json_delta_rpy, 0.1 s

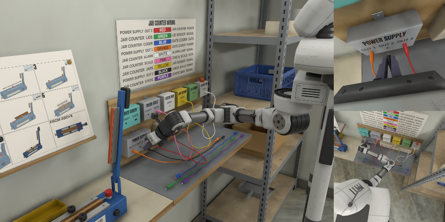R 805 117 96, 68 -11 -73, -16 -99 0, 11. Base. Camera 174 1096 654, 45 -83 -32, -88 -47 -1

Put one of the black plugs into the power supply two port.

{"arm": {"position": {"x": 2.8, "y": -0.6, "z": -0.4}, "grip": 0.00}}
